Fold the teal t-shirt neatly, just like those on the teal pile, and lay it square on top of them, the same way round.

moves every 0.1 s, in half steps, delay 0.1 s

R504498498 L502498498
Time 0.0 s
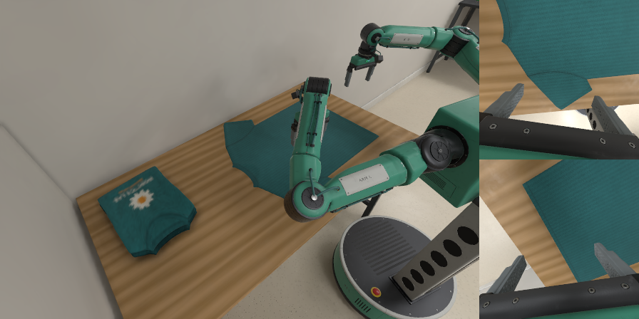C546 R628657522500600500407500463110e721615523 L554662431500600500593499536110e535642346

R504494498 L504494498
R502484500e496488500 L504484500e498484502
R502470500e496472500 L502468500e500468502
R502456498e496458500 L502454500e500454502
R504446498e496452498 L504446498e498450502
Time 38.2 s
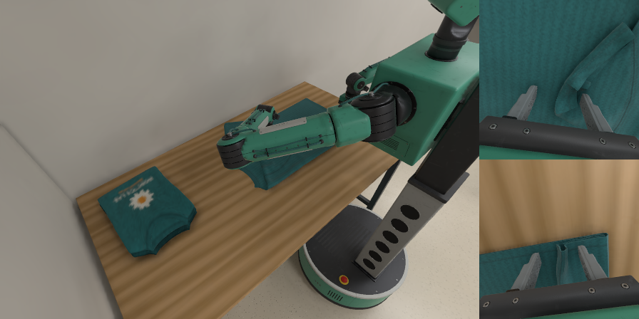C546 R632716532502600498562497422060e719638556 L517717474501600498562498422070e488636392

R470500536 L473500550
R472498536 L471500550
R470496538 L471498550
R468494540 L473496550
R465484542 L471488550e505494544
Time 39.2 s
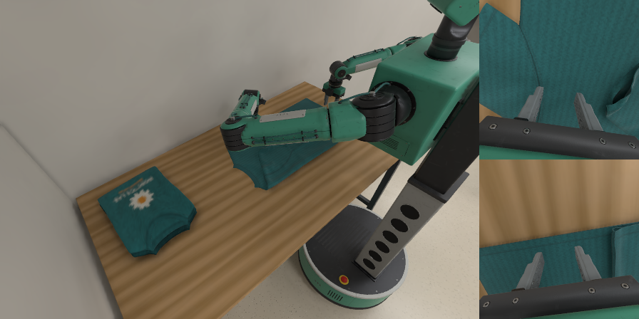C546 R613708554500600500562500422050e705637561 L501711500500600500562500422050e490634411

R470454534e471480512 L476442526
R479468521 L481458515
R489482511 L490476507
hold
hold
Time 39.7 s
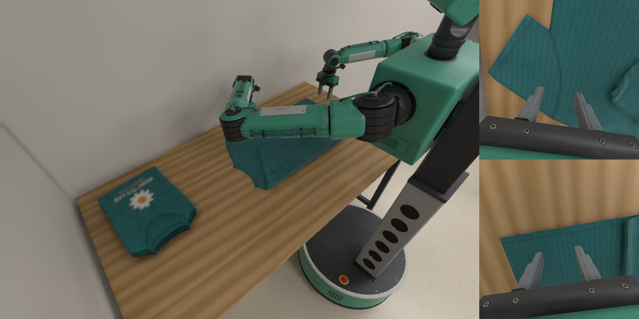C546 R606698563500600500562500422050e699633563 L495698507500600500562500422050e489628415

hold
R500500502500500500488 L496498502500500500488
R496500506 L492498506
R489502515 L485500515
R483504521 L477502521
R478508529 L468504530
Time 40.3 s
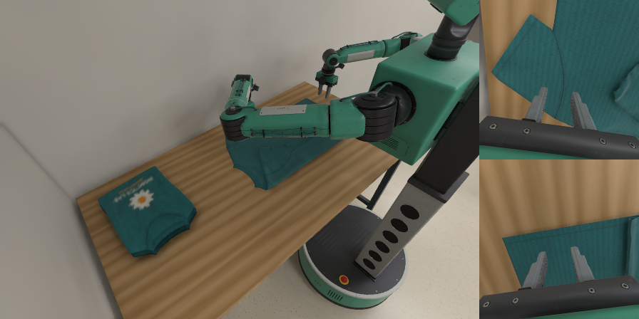C546 R605699564500600500562500422038e698633564 L493698508500600500562500422038e490629417

R474510536 L462508536
R472516540 L460516541
R473522542 L459520543
R474526540 L459524541e526504560
R474528538 L460526541e532508562
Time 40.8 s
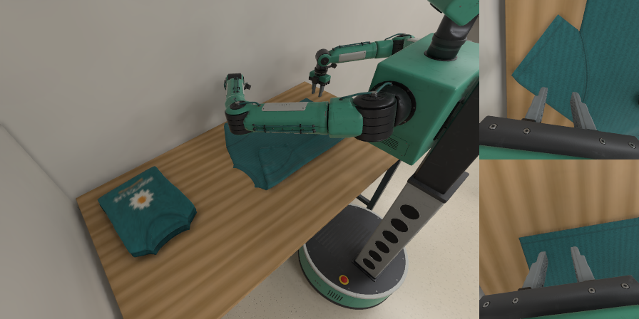C546 R598703574501600500562499422038e690635564 L483702518500600500562499422038e494630428

R474534536 L460532541e540518568
R476540536 L464540538e549524571
R482544525 L472546530e548524565
R489542517 L483546519e544522555
R496536506 L492540506
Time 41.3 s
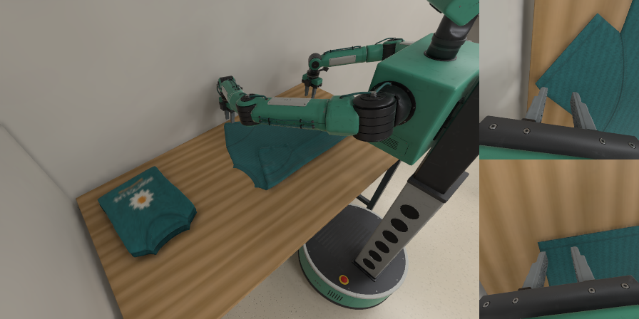C546 R591713584500600499562499422038e681639563 L473712529500600500562499422038e503634444

R500526500 L498530500
R500518496 L502520496
R500510498 L502514496
R502506498
R502506498
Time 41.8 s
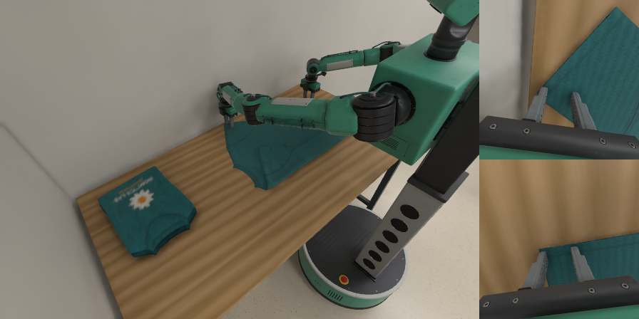C546 R591719585500600500562500422038e679642562 L471720530500600500562500422038e508638448

hold
hold
L504502500
L504504500
L504504498
hold
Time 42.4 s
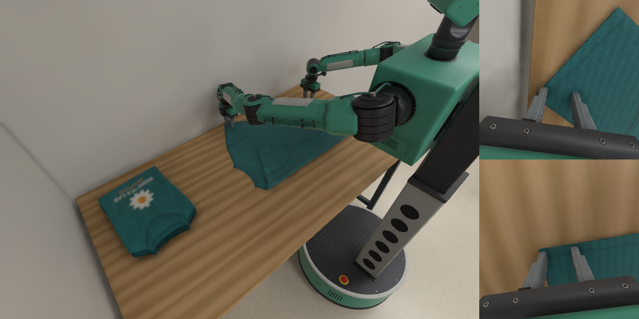C546 R591719585500600500562500422038e679642562 L472721530500600500562500422038e509638449

hold
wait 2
R504504496500500500495 L502502496500500500496
R506504494500500500490 L504502494500500500490
R505504492 L507502490
R507504490500500500490 L507502490500500500490
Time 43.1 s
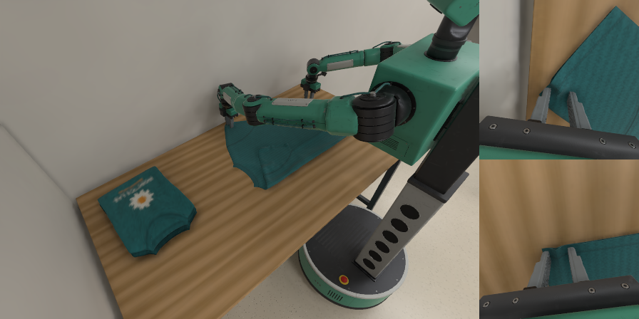C546 R591719584500600500562500422028e680642562 L472722529500600500562500422028e508639448

R509504487e502498500 L507502488
R507504490500500500491e502498500 L507504488500500500492
R507504490498500500491e502500500 L507504488
R509504489498500500495 L507504490500500498495
R509504489 L507504490500500498495
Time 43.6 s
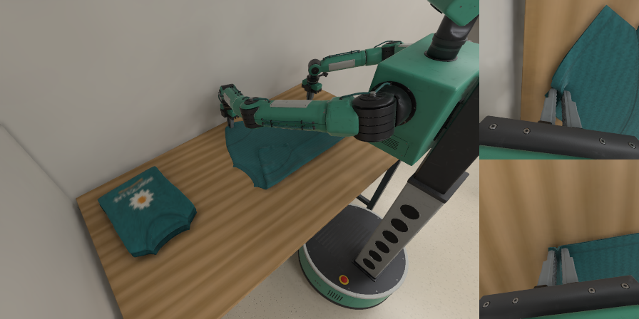C546 R592719582500600500563500422004e681642562 L474721528499600500562501422004e506639444

R507504492 L507504490
R506504494
L504504494498500500500
L502504494498500500490
hold
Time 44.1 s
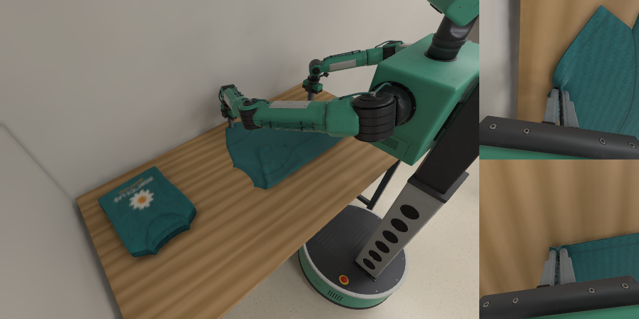C546 R593719581500600500563500422004e682642562 L475721527500600500562500422003e504639442

L502504496
hold
L504500494
R506496496502500502500 L509486487502500502500
R505488492504500504500 L515470479504500504500
R507484488506500506500 L520458471506500506500
R509482487508500505500 L526454464508500505500
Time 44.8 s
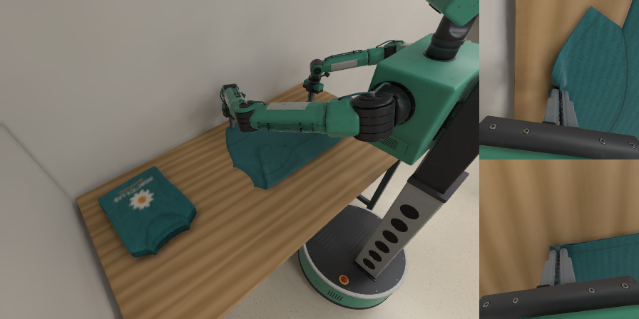C546 R594718581498600502563502422004e684641562 L477718524498600502562503422003e501638437

R511484487510502507500 L530452460508500505500
R511484485510500507500 L531450458510500505500e468476436
R513484485510500507500 L533448458510500507500e470470438
R511482485508500507500 L535446456510500507500e474472440
R513482485511500509500 L535444454510500507500e478476441
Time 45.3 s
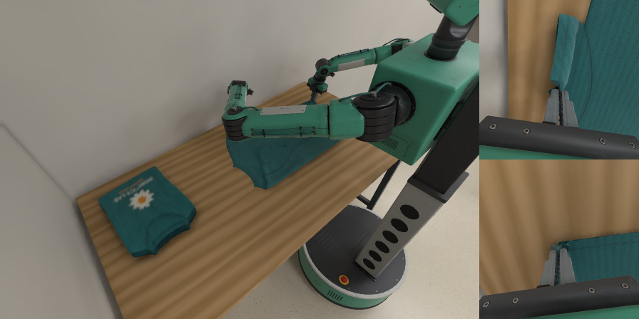C546 R596714577492599511562513423004e692639562 L484705514491599511562514422003e491631419

R513480483511500509500 L535442454510500507500e482478441
R513482483510500507500 L535442454510500507500
R511482483510500507500 L535444456510500507500
R511484485511500509500 L533448456508500507500
R511484485511500509500 L533448458508500507500
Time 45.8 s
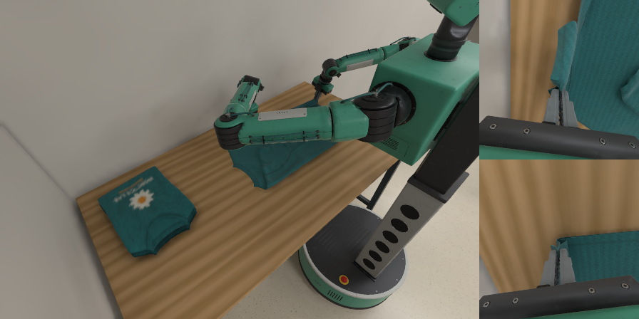C546 R599710573484597520560525424004e699638562 L494690502484597521560526424003e486625402

R511484487508500507500 L530452462508500507500
R509486487508500505500 L528456466508500505500
R509488489506500506500 L524462470506500506500
R507490490506500506500 L520470473506500504500
R507496490506500506500 L520492475506500504500
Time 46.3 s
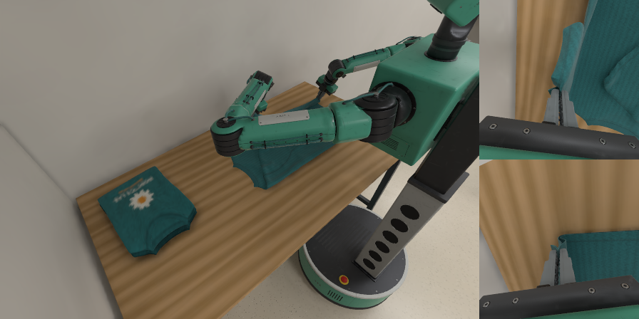C546 R602706571478594527558534427004e705637561 L501678494478594527558535427003e485621391

R509502487506500504500 L520514473506500504500
R511504487506500506500 L524528468506500506500
R513506485508500505500 L528534464508500505500
R515508483508500507500 L534536462508500507500
R515508481508500507500 L533540458508500507500
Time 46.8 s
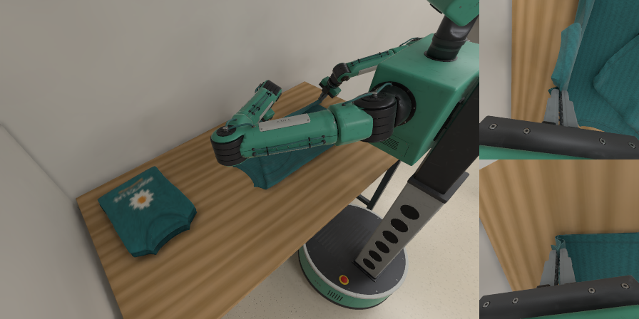C546 R604707567474591533557542429004e709638559 L507683486474591533557542429003e485623384

R517508481510500507500 L537544456510500507500
R517508479511500509500 L537544454512500507500e508518467
R517508477511500509500 L539546451513500509500
R517510477511500509500 L539544451511500509500
R517510479513500509500 L539546451510500507500
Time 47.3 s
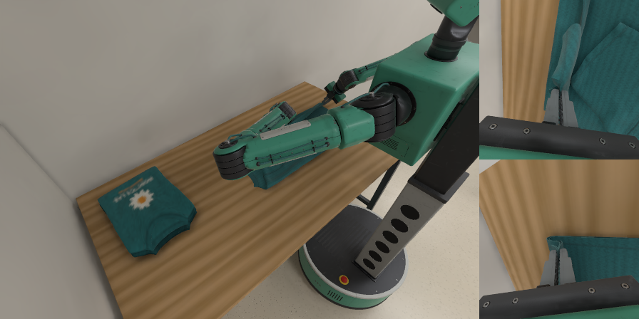C546 R608710562467585541553552433004e715640557 L516695474467585541553553434003e487628375

R517510479512500507500 L537546452510500507500
R517510479510500507500 L535544454510500507500
R517508481508500507500e513504491 L535540458510500507500
R515506483508500507500 L534538460510500507500
R513506485508500507500 L530534464508500507500
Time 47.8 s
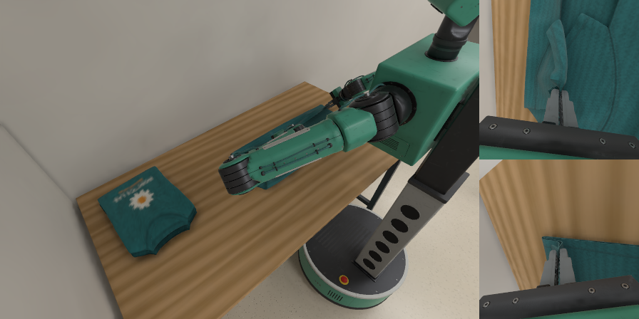C546 R612713557462579548549562438004e720643554 L526707462462579549549562439003e491636367

R511508485508500505500 L526530468506500506500
R509504487506500506500 L522524475506500506500
R505502492 L513514483
hold
L502500498
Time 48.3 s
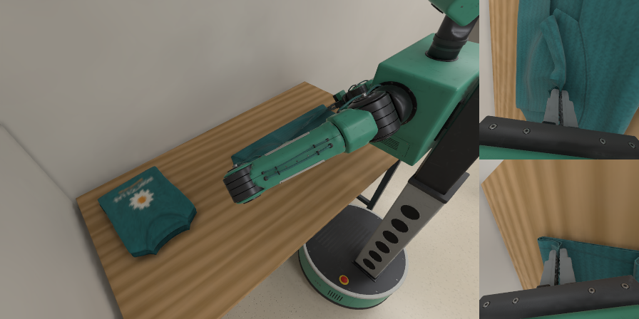C546 R615714554458575552546567441004e723645552 L531713456458574552546567442003e494642364

hold
hold
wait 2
R498496504502500500510 L500496498500500500511
R495496508502500500526 L502496498500500500527
R496494506 L504496496
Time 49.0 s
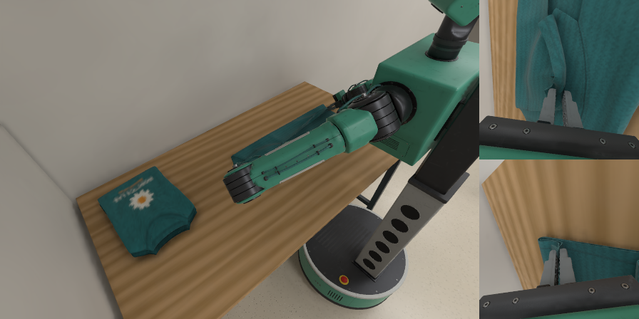C546 R614714555458574552546567442015e723645552 L531713455458575552546567442023e494642364

R500494500498500498514 L504496496500500498512
R504492496489500491500 L502494496490500493500
R504494494479500485506 L500494498479500485512
R504496496475500482500 L498496500475500482500
R504498496475500480504 L498500500473500480510e485476523
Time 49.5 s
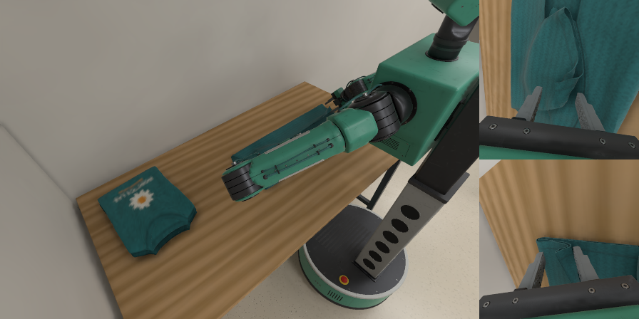C546 R614713555464582545551557436046e721643553 L531712455464582545551557436054e493640364

R504500494473500478500 L500502502473500478500
R504502494470500476500 L500504502470500476506
R504504494470500476500 L502508502468500476500
R506506494470500476500e467488516 L502510500469500478500
R507508492471500478500 L506510498473500478500
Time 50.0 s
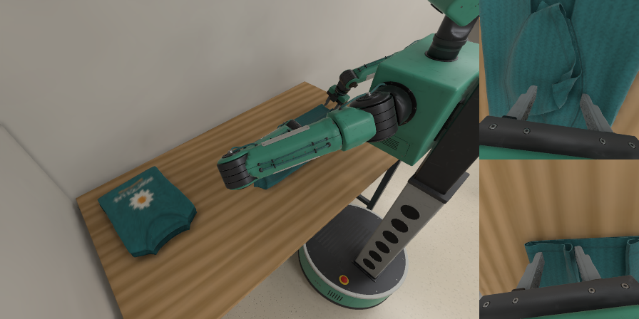C546 R615714554483596522560527425050e715639557 L531714456483596521560527425070e490635371

R509508489473500480500 L510508493475500480500
R513506483477500481500 L519508485477500481500
R515502481481500485500 L527506478481500485500
R519500477489500491500 L536504470487500491500e497500508
R520500475 L540502463
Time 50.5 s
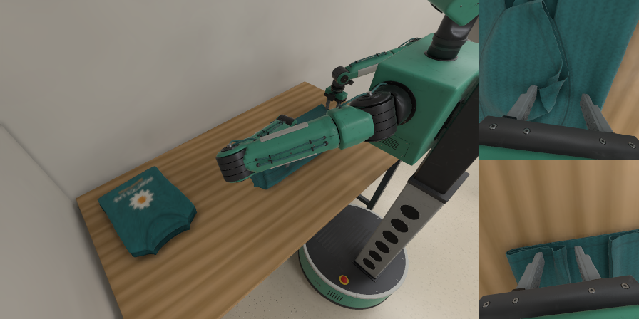C546 R618716551499600500563501422050e709638559 L535716453499600501562501422070e489635377

R522500473 L543500459
R522498473 L545498459
R520496475 L547500459
R517492477 L546498461
R513482483 L544494465
